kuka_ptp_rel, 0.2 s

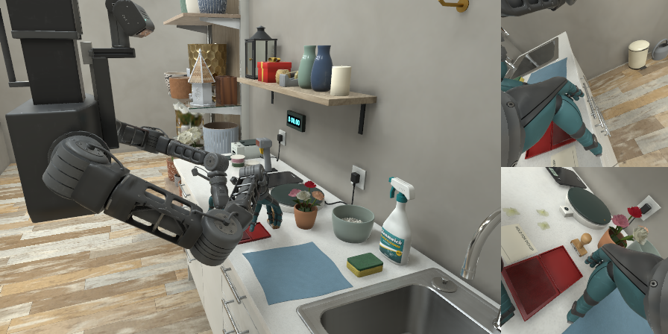R joints 56 20 -68 87 43 -72 34, 567 0 974, -14 -7 -99, 88 45 -16, 96, tips 15 -12 123, 21 106 124, 4 106 125, -13 107 122. L joints 56 47 -75 107 90 -61 -31, 415 89 967, -17 5 -98, -9 99 7, 96, tips 15 12 123, 21 -106 124, 4 -106 125, -13 -107 122. Torso joints 457. Base. Camera 134 -1006 1571, 34 88 -33, 93 -36 0

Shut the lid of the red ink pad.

R: PTP_REL {A1 -1.59, A2 -1.10, A3 -0.69, A4 -3.19, A5 -1.14, A6 3.20, A7 -1.06}
L: PTP_REL {A1 -2.00, A2 -0.63, A3 -0.65, A4 -1.78, A5 -1.05, A6 1.89, A7 -1.48}
